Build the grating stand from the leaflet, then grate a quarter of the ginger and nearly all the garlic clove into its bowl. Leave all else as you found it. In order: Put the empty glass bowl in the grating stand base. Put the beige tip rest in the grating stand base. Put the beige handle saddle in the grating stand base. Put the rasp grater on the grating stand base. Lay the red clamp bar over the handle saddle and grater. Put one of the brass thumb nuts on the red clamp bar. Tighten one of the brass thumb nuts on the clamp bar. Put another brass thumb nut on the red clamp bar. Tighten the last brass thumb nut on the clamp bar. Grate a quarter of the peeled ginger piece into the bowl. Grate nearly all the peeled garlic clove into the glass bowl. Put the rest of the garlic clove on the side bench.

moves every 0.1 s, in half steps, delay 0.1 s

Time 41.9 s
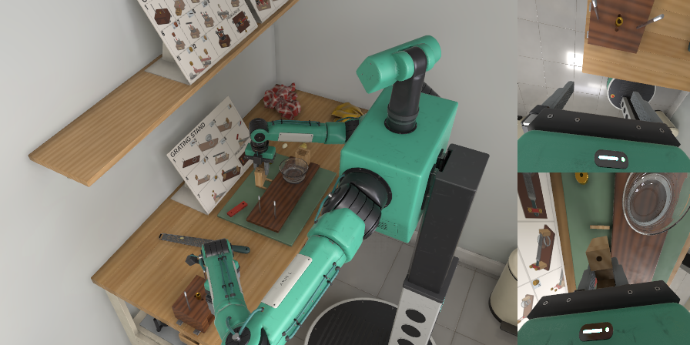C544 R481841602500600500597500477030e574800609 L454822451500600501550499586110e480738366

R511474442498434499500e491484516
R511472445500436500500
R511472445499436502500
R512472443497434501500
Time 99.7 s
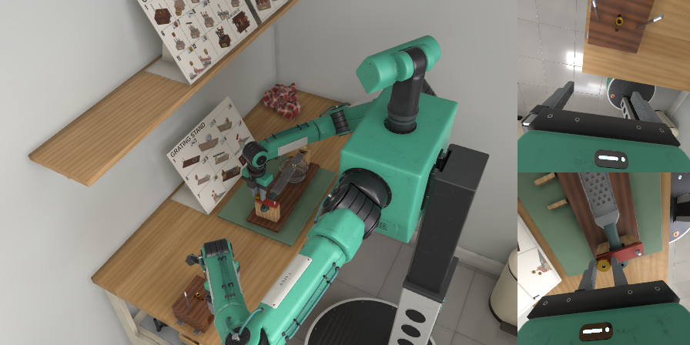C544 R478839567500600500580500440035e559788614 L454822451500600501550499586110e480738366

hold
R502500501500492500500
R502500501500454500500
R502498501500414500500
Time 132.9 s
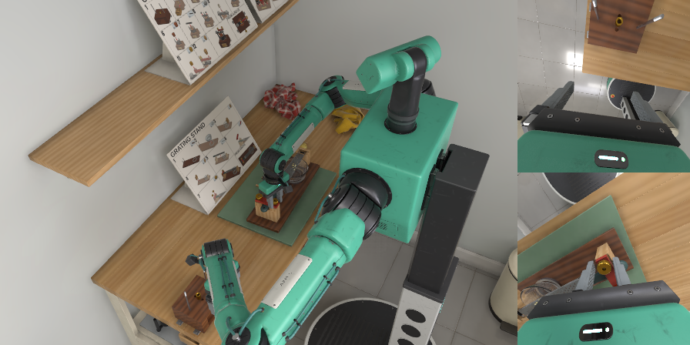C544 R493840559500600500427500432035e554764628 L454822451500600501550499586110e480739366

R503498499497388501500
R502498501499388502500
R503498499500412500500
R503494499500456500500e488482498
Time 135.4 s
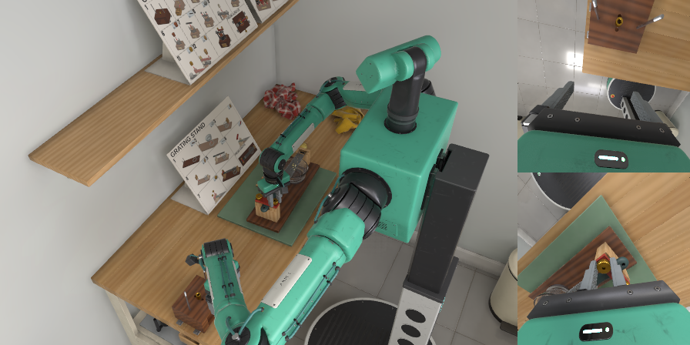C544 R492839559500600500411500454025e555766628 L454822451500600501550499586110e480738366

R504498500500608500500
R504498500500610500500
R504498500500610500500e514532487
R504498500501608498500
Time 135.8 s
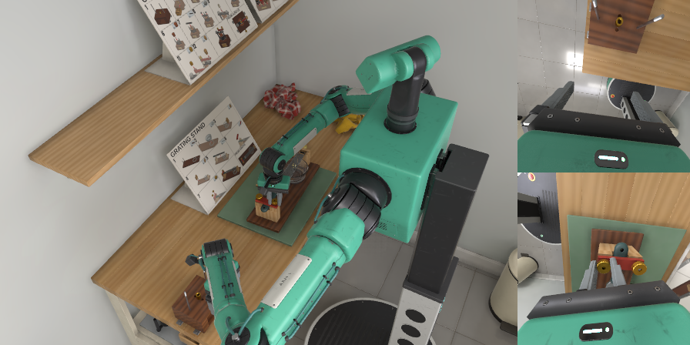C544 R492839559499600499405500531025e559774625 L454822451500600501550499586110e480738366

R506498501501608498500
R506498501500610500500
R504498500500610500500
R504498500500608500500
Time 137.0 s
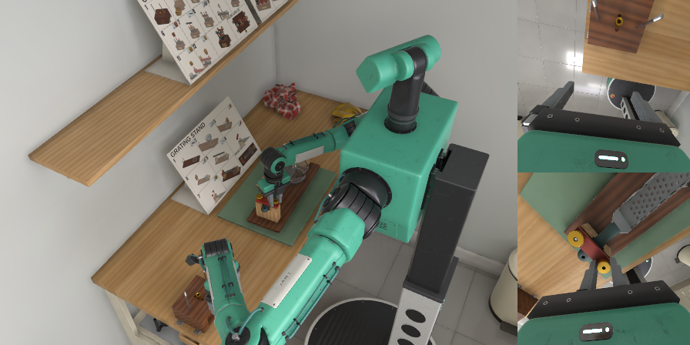C544 R493839560500600500590500544025e572799609 L454822451500600501550499586110e480738366

R504498497500608500500
R504498497500608500500
R502498496500602500500e511534445
R502498496500564500500
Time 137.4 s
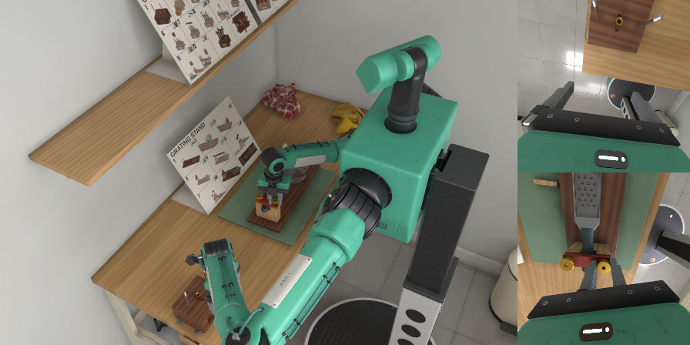C544 R493839560500600500597500477025e575808599 L454822451500600501550499586110e480738366

R502498496500524500500
hold
hold
R502498496499500502510
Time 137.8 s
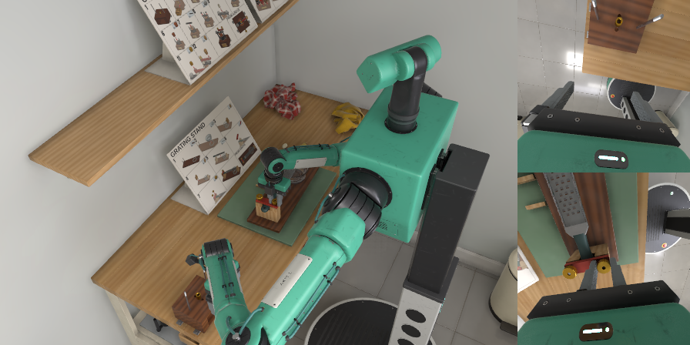C544 R493839560500600500587500450025e576810594 L454822451500600501550499586110e480738366

hold
hold
hold
R504498502500492500500
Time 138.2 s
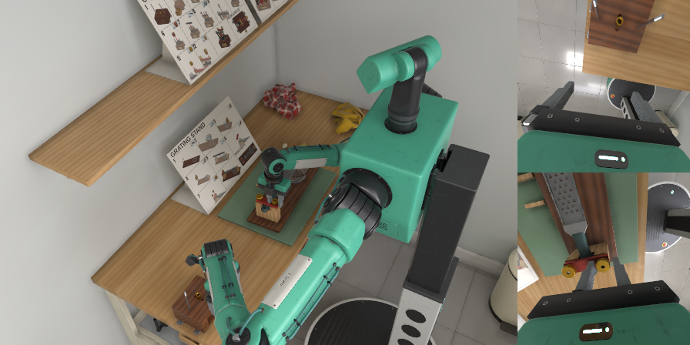C544 R493839559499600500587500450035e576810594 L454822451500600501550499586110e480738366

R504498502500456500500
R502498501500416500500
R501498503500396500500e479460557
R502498501498394499500
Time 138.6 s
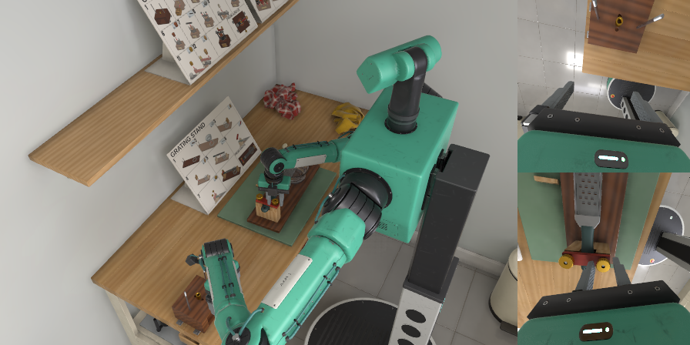C544 R493839559499600500599501489035e575807599 L454822451500600501550499586110e480739366

R504498502498394499500
R504498502498394499500
R502498501498394499500e476454544
R503498499498392499500
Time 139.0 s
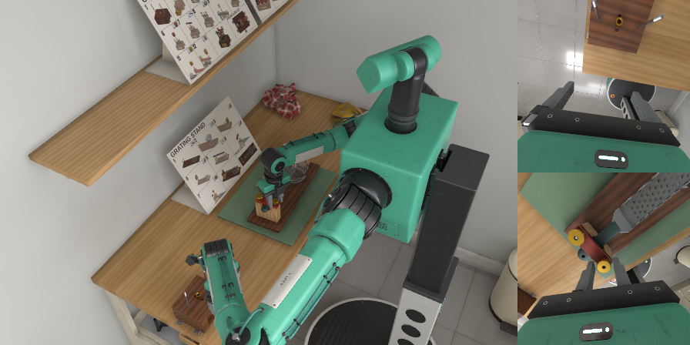C544 R493839559500600500578500562035e571799609 L454822451500600501550499586110e480739366

R502498501500392500500
R504498502500394500500
R502498501498394499500
R503498499498392499500
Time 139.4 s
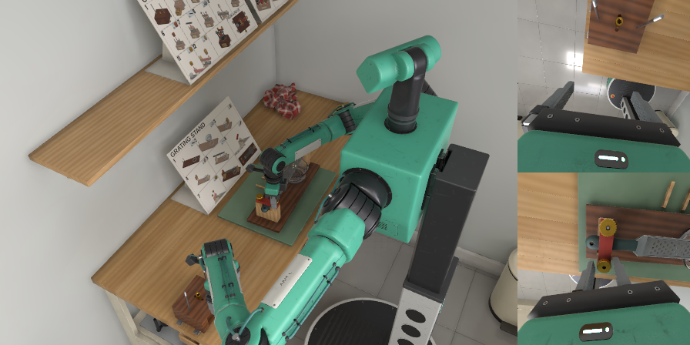C544 R493839559500600501521500598035e567790617 L454822451500600501550499586110e480738366

R504498502498392499500e479458527
R504498502497394501500
R502498501499394502500
R503498499500392500500
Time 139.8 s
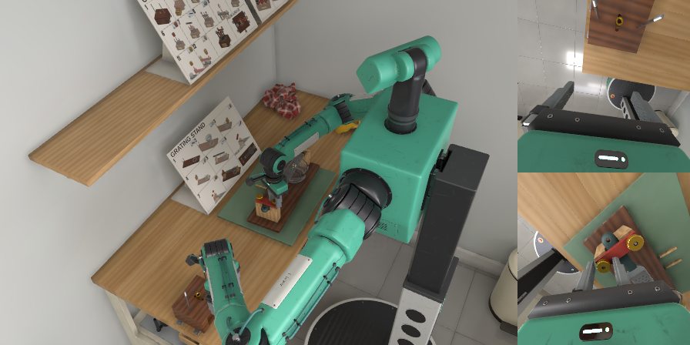C544 R493839559500600500446500584035e563781622 L454822451500600501550499586110e480739366

R503498499500392500500
R502498501500392500500
R502498501500394500500e479458514
R502498501498392499500
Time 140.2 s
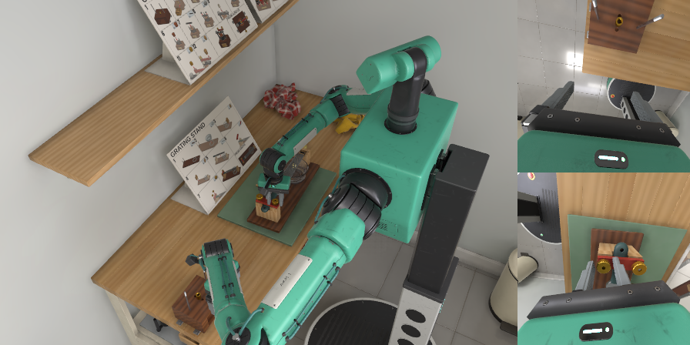C544 R493839559500600500402500521035e559774625 L454822451500600501550499586110e480739366

R502498501498392499500
R504498500500394500500
R503496499499394502500
R502496501499392502500
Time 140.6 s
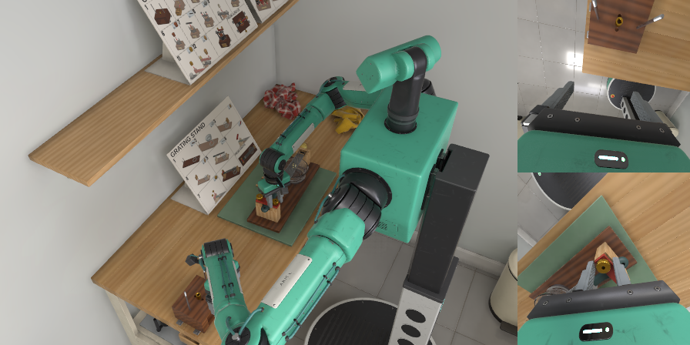C544 R493839559500600500422500438035e555766627 L454822451500600501550499586110e480738366

R502498501500392500500
R504500500500394500500
R502498501498394499500e480464503
R502496501498400499500
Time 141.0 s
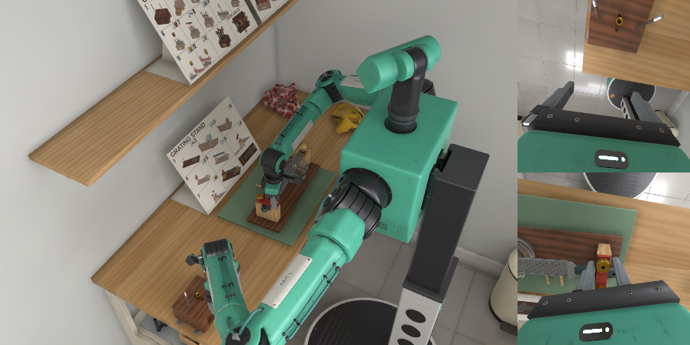C544 R493840559500600500489500401035e551760629 L454822451500600501550499586110e480738366

R502496501500436500500
R503496499500476500500
hold
R502496501
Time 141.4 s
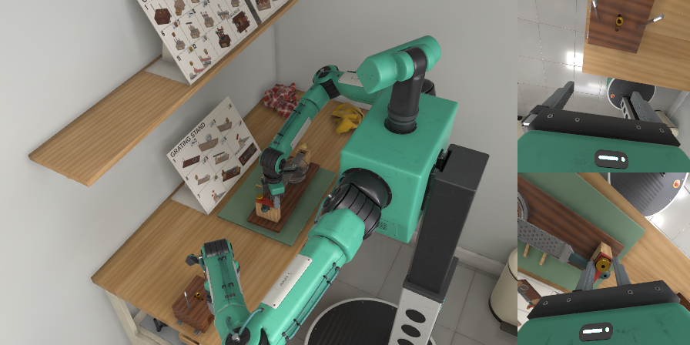C544 R493839559500600500527500404035e548755629 L454822451500600501550499586110e480738366

R504498502499500502494
hold
R503498499500500500494
R503498499
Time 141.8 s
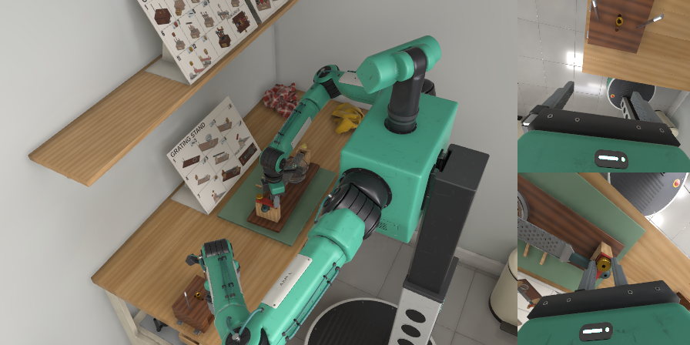C544 R493839559500600500527500404026e549755629 L454822451500600501550499586110e480738366

R503498499500500500494
hold
R503498499500500500494
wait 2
R503498499500544500500
R503498499500588500500
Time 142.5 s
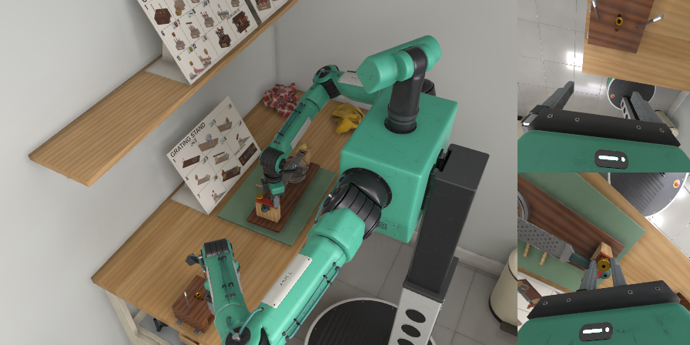C544 R493839559500600500524500403025e549755629 L454822451500600501550499586110e480738366

R503498499500608500500
R503498499500608500500
R503498499500608500500
R503498499500608500500e513528493
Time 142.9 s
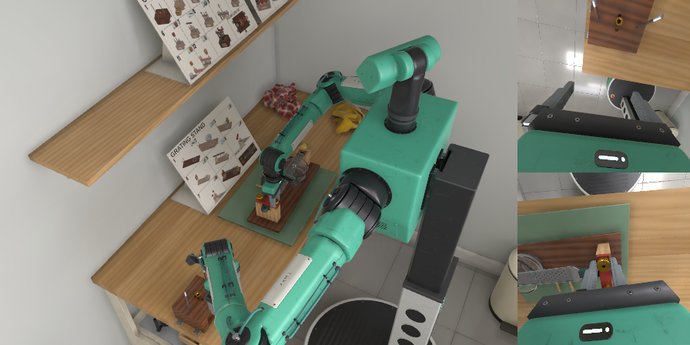C544 R493839559500600500451500413025e552761629 L454822451500600501550499586110e480738366

R503498499502608501500
R501498498502610501500
R502498496500610500500
R502498496500608500500
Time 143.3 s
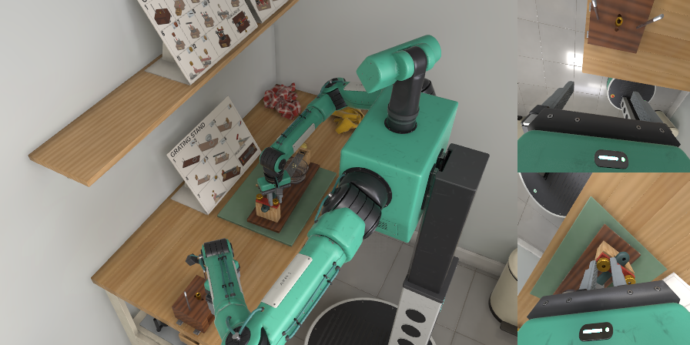C544 R493839560500600500407500464025e555767627 L454822451500600501550499586110e480738366

R502498496499608502500
R501498498499608502500
R501498498499610502500e517534486
R501498498499610502500
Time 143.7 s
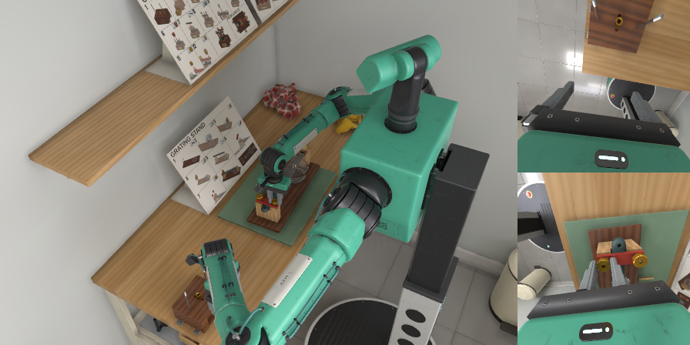C544 R493839560500600500413500549025e560775625 L454822451500600501550499586110e480738366

R501498498499608502500
R501498498499608502500
R501498498500608500500
R501498498500608500500
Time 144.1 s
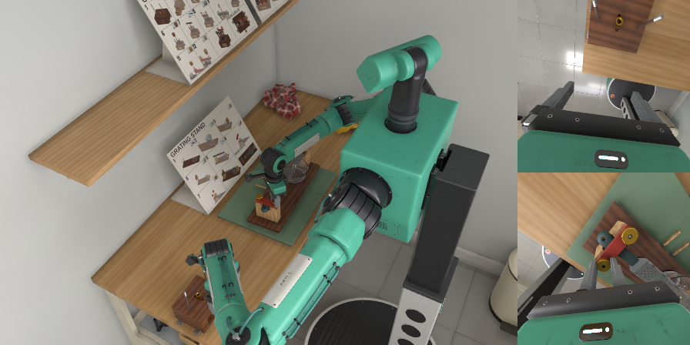C544 R493839559500600500473500596025e564783621 L454822451500600501550499586110e480738366

R501498498499610502500e516536475
R500498500501610503500
R500498500502608501500
R500498500500608500500
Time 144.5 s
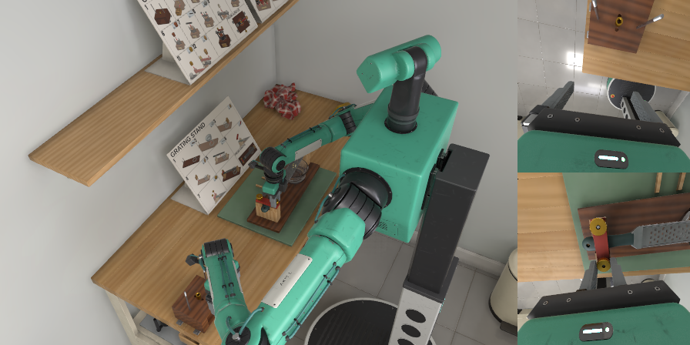C544 R493839559500600500541500591025e567791616 L454822451500600501550499586110e480738366

R500498500500608500500
R500498500501610503500
R500498500502610501500e516540458
R502498501502608501500
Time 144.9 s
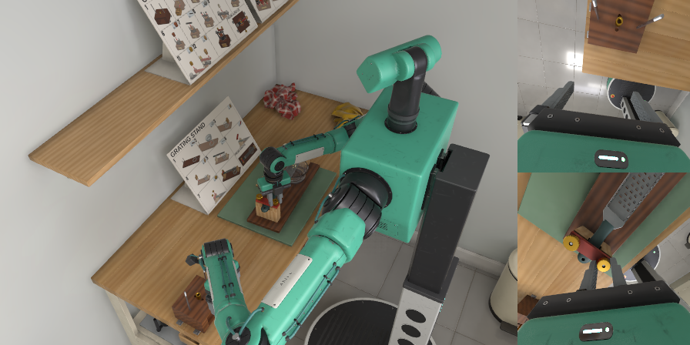C544 R493839559500600500597500526025e572800608 L454822451500600501550499586110e480738366

R503498499502608501500
R503498499500600500500
R503498499499564502500
R503498499499526502500
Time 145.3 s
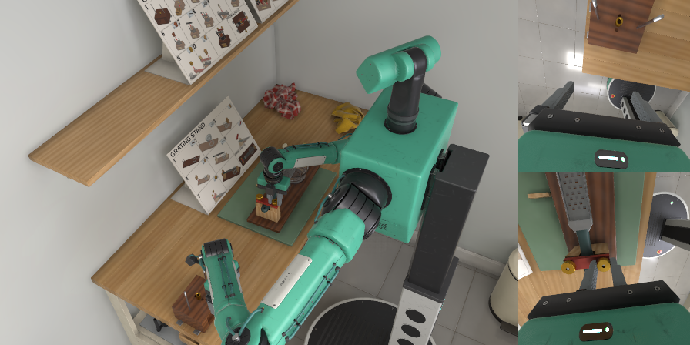C544 R493839559500600500592500461025e575809597 L454822451500600501550499586110e480739366

hold
R503498499500500500500
R503498499500500500510
Re496494507
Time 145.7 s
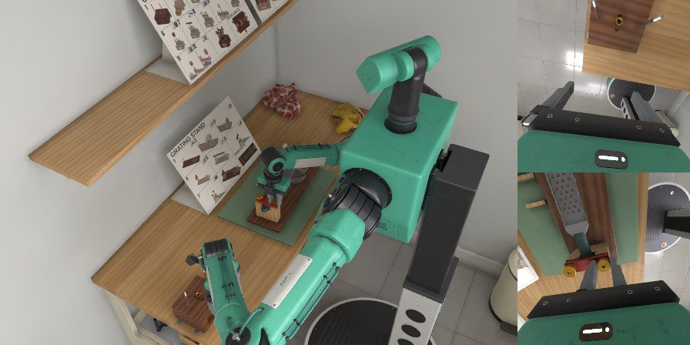C544 R493839559500600500587500451025e576810595 L454822451500600501550499586110e480739366

hold
hold
R504500502500492500500
R504498502500456500500
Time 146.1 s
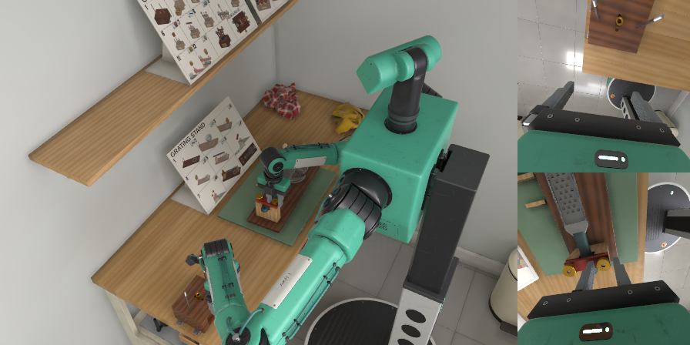C544 R493839559500600500587500451035e575809596 L454822451500600501550499586110e480739366

R502498501500416500500
R502498501500396500500
R504498502498392499500e480456555
R504498502498394499500
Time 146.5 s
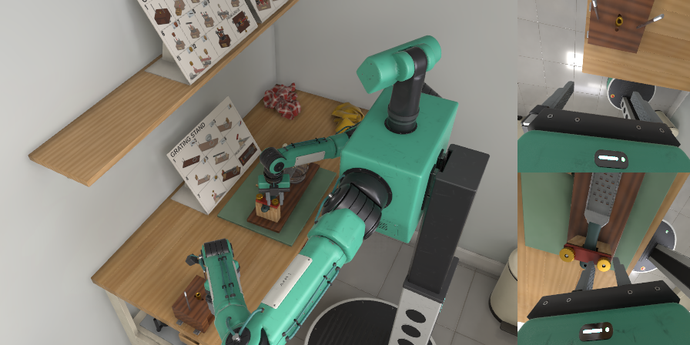C544 R493839559500600500600500509035e573804603 L454822451500600501550499586110e480739366

R502498501498394499500
R502498501498392499500
R502496501497392501500
R504498502497394501500e478456536
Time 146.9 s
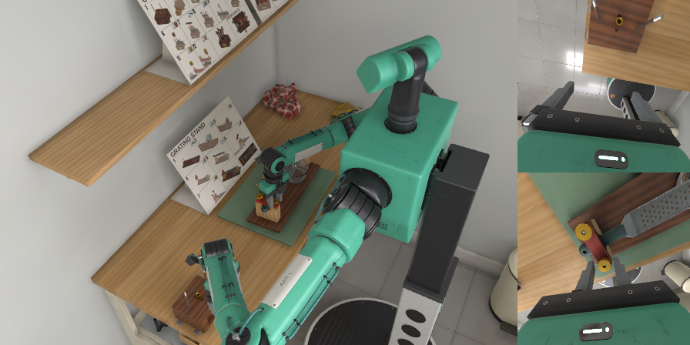C544 R493839559500600500571500570035e569795612 L454822451500600501550499586110e480738366

R504498502500394500500
R502498501500392500500
R503498499498392499500
R503498499498394499500
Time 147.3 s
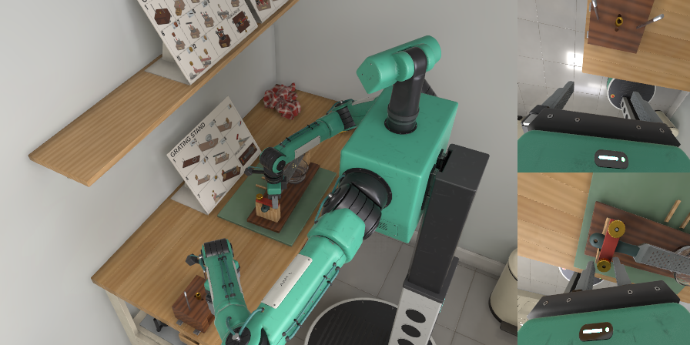C544 R493839559500600500491500600035e565787619 L454822451500600501550499586110e480739366

R502496501500394500500
R502496501500392500500e478456520
R502498501498392499500
R502498501498394499500
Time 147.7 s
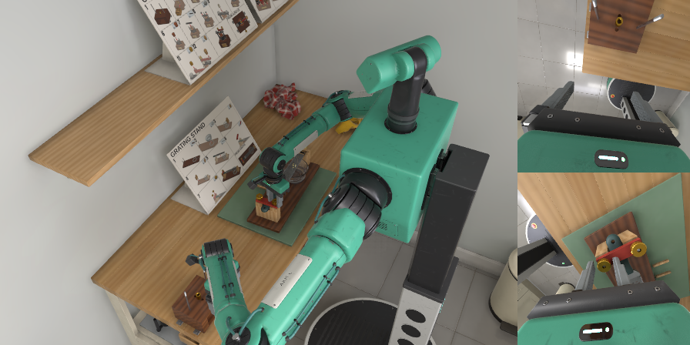C544 R493839559500600500430500571035e561778624 L454822451500600501550499586110e480738366

R504498502499394502500
R504498500499392502500
R503498499500392500500
R502498501500392500500
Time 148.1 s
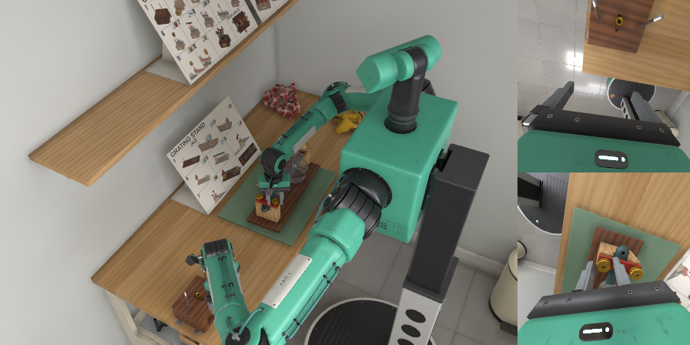C544 R493839559499600500400499501035e557771627 L454822451500600501550499586110e480738366

R502498501500392500500e479462509
R504498502498394499500
R502498501498392499500
R503498499500392500500
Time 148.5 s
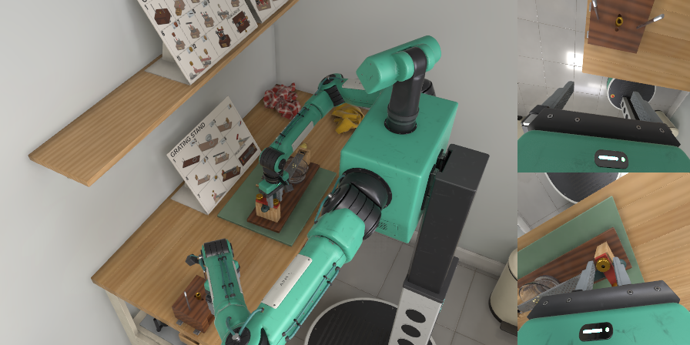C544 R493839559500600500436500423035e553763628 L454822451500600501550499586110e480739366

R503498499499392502500
R503498499499394502500
R502498501500400500500e481466501
R502496501500436500500
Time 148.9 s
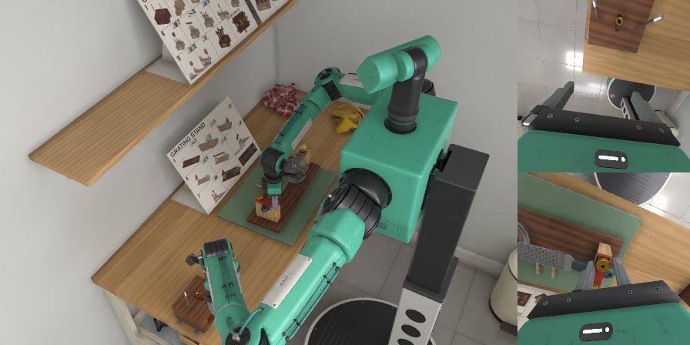C544 R493839559499600500509500400035e550757629 L454822451500600501550499586110e480738366

hold
hold
R504498502500500500500
R504500502500500500494
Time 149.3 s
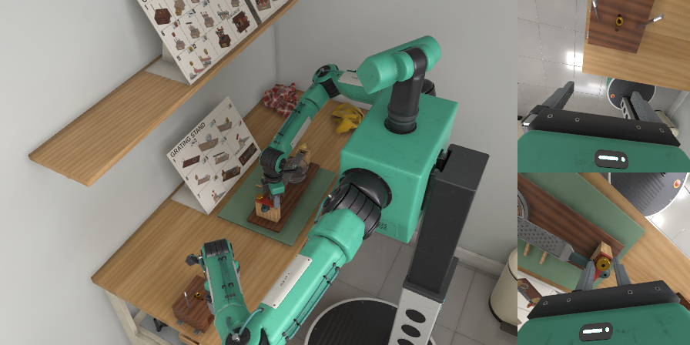C544 R492839559500600500528500404035e548754629 L454822451500600501550499586110e480739366

hold
R503498499500500500494
hold
R503498499500500500494
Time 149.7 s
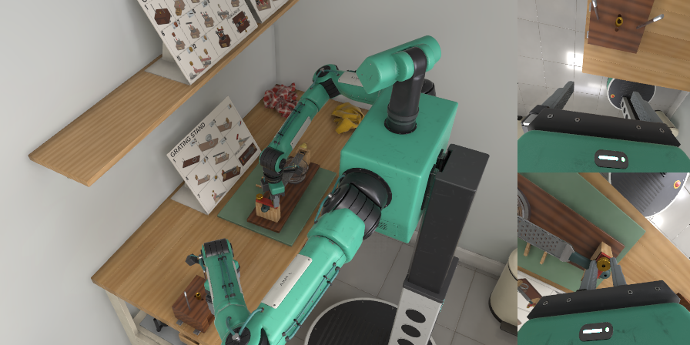C544 R493839559500600500528500404025e548754629 L454822451500600501550499586110e480739366

hold
R503498499499500502494
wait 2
R503498499500544500500
R503498499500588500500
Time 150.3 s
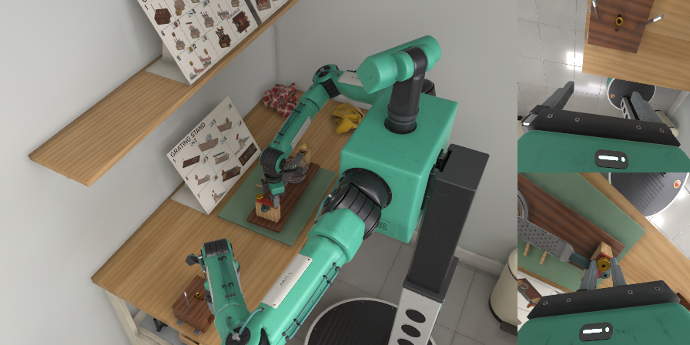C544 R493839559500600500528500404025e548754629 L454822451500600501550499586110e480738366

R503498499500606500500
R503498499500608500500
R503498499500608500500
R503498499500610500500
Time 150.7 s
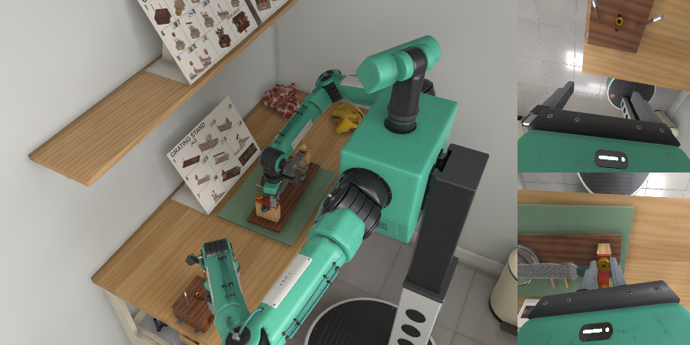C544 R493839559500600500460500408025e552760629 L454822451500600501550499586110e480738366

R503498499500610500500e514528494
R503498499500608500500
R503498499500608500500
R503498499500608500500
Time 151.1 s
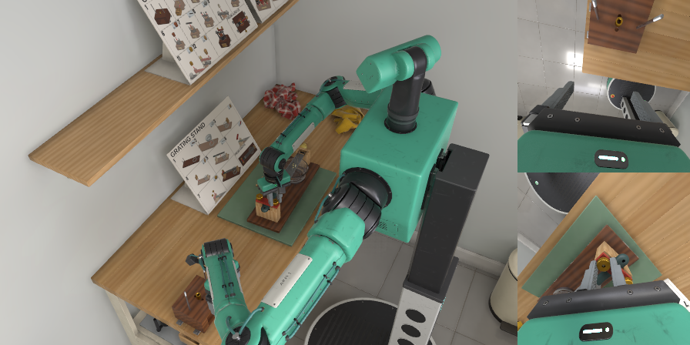C544 R493839560500600500407500463025e555767628 L454822451500600501550499586110e480738366

R503498499500608500500
R501498498500610500500
R501498498500610500500
R501498498500608500500e513534484
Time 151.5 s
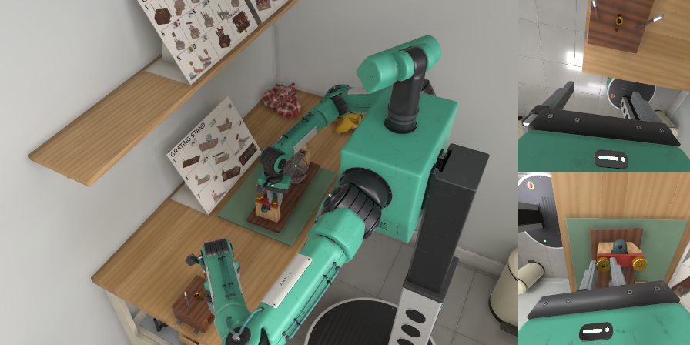C544 R493839560500600500408500540025e560775625 L454822451500600501550499586110e480738366

R501498498500608500500
R501498498500608500500
R501498498500608500500
R501498498500608500500
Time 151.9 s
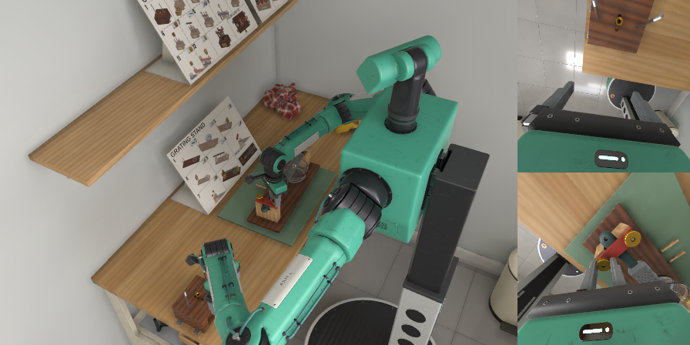C544 R493839559500600500463500593025e563782622 L454822451500600501550499586110e480738366

R500498500502608501500
R500498500502610501500e517536473
R500498500501610503500
R500498500501608503500
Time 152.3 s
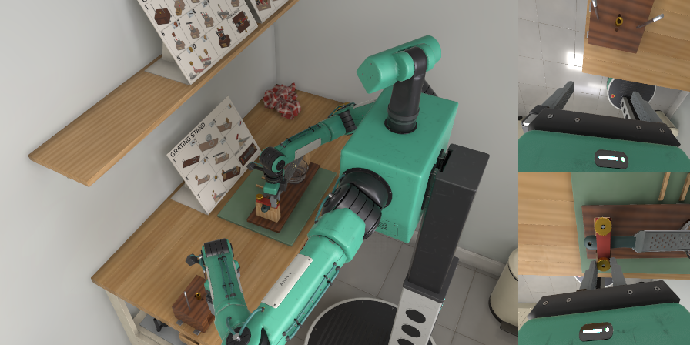C544 R493839559500600500531500595025e567791616 L454822451500600501550499586110e480738366

R502498501502608501500
R502498501500608500500e516540461
R502498501500610500500
R502498501502608501500
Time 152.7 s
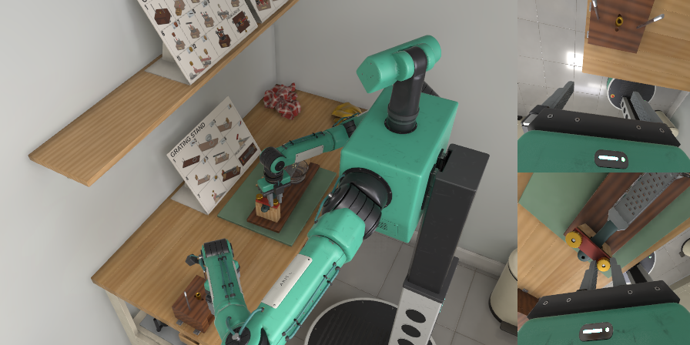C544 R493839559500600500593500536025e571799609 L454822451500600501550499586110e480738366

R502498501502608501500e514538449
R503498499500600500500
R504498500500564500500
R504498500500524500500
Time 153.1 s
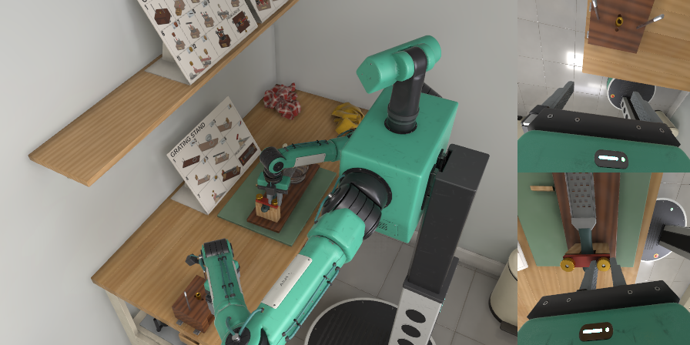C544 R492839559500600500592500461025e575807598 L454822451500600501550499586110e480738366

hold
hold
R504498500500500500510
hold
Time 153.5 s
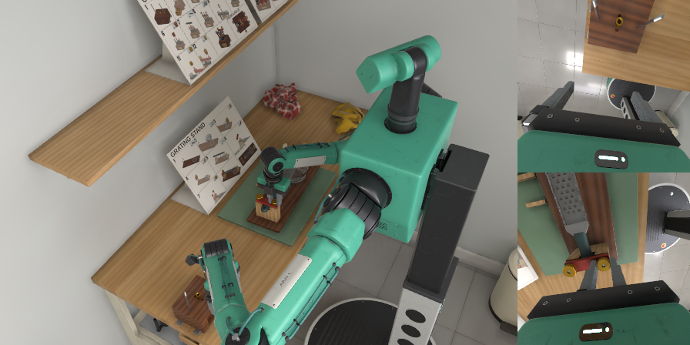C544 R492839559500600500587500451025e575809597 L454822451500600501550499586110e480738366

hold
R502498501
R502498501500476500500
R502498501500434500500
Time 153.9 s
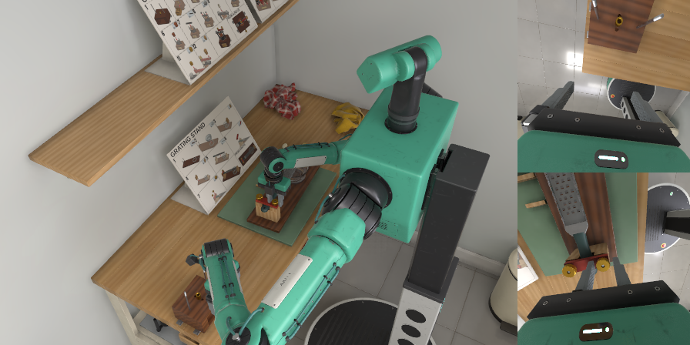C544 R493839559500600500587500451035e575809596 L454822451500600501550499586110e480738366

R502498501499404502500e482462554
R504498502497394501500
R504498502498392499500
R502498501500392500500
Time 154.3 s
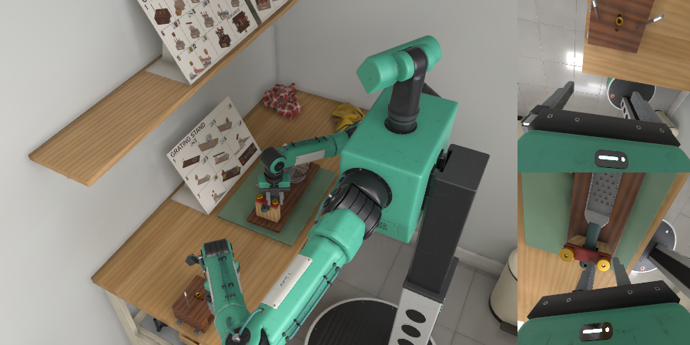C544 R493839559499600500600501509035e573802606 L454822451500600501550499586110e480739366

R502498501500392500500e477454542
R503498499498392499500
R504498502498394499500
R504498502498394499500
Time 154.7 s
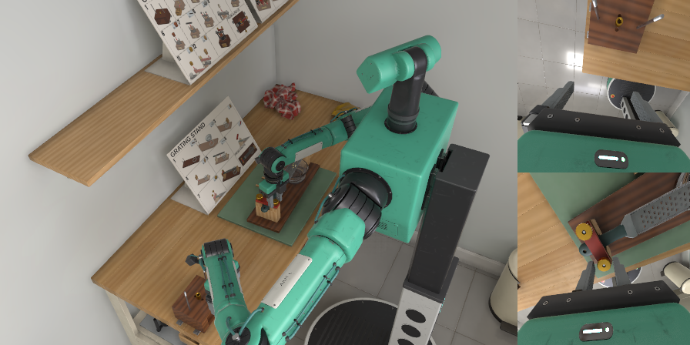C544 R493839559500600500563500578035e568793614 L454822451500600501550499586110e480738366

R502498501500392500500
R502498501500392500500e476456528
R503498499498392499500
R502496501498394499500
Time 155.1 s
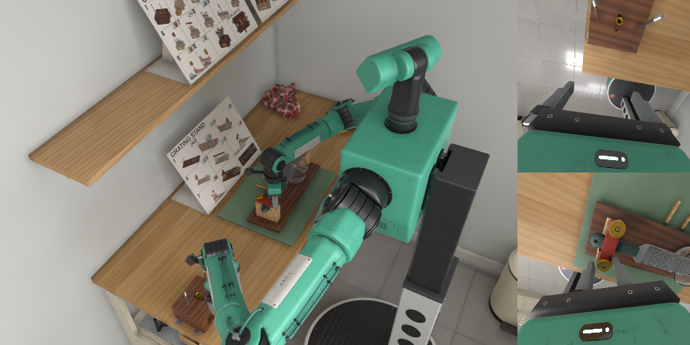C544 R493839559500600500490500599035e564785620 L454822451500600501550499586110e480738366

R502498501500394500500
R504498502499392502500
R504498500498392499500
R504498502498392499500
